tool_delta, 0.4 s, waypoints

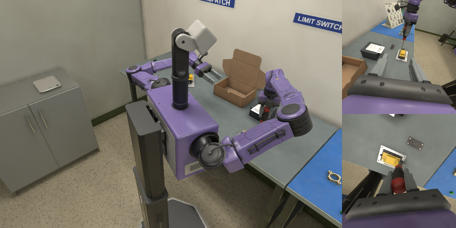R 457 745 918, 1 100 0, 96 -1 -28, 30. L 240 682 1169, 70 34 -63, -67 0 -74, 58. Base. Camera 942, -1 62 78, 100 2 0

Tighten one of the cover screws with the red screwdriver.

R498501506501500590490 L500499501500500500500 B500500500
